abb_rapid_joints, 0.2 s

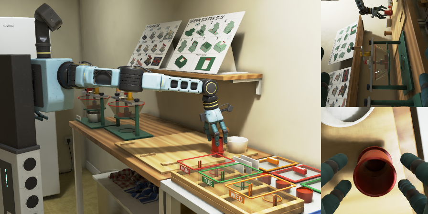R joints 83 89 -92 58 -86 70 -86, 384 -716 80, 16 -12 -98, -57 -82 1, 60, tips 18 -38 131, 19 38 131, -19 38 131, -19 -38 131. L joints 71 130 -128 131 -13 76 40, 164 235 155, 21 -98 3, 3 -3 -100, 112, tips 19 66 131, 19 -66 131, -19 -66 131, -19 66 131. Torso joints 714. Base. Camera -824 -1454 448, 75 65 -16, 65 -76 -1
T_ROB_R: MoveAbsJ [82.9,88.8,-92.2,58.2,-86.4,70.3,-86.3], vmax, fine, tool0;
T_ROB_R: g_MoveTo 59.6;
T_ROB_R: Set_thumb [18.2,-38.3,131.4];
T_ROB_R: Set_index [18.6,37.5,130.9];
T_ROB_R: Set_middle [-18.6,38.0,131.2];
T_ROB_R: Set_ring [-18.6,-37.9,130.9];
T_ROB_L: MoveAbsJ [71.0,129.7,-127.5,130.9,-12.6,76.3,39.8], vmax, fine, tool0;
T_ROB_L: g_MoveTo 111.7;
T_ROB_L: Set_thumb [18.6,66.1,131.0];
T_ROB_L: Set_index [18.6,-66.1,131.1];
T_ROB_L: Set_middle [-18.6,-66.1,131.1];
T_ROB_L: Set_ring [-18.6,66.1,131.0];
Set_torso [713.9];
Set_base [0.0,0.0,0.0];

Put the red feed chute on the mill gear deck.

T_ROB_R: MoveAbsJ [82.9,88.8,-92.2,58.3,-86.4,70.4,-86.3], vmax, fine, tool0;
T_ROB_R: g_MoveTo 49.8;
T_ROB_R: Set_thumb [18.2,-33.3,131.4];
T_ROB_R: Set_index [18.6,32.5,130.9];
T_ROB_R: Set_middle [-18.6,33.0,131.2];
T_ROB_R: Set_ring [-18.6,-32.9,130.9];
T_ROB_L: MoveAbsJ [71.0,129.8,-127.5,130.9,-12.7,76.2,39.9], vmax, fine, tool0;
Set_base [0.0,0.2,0.0];
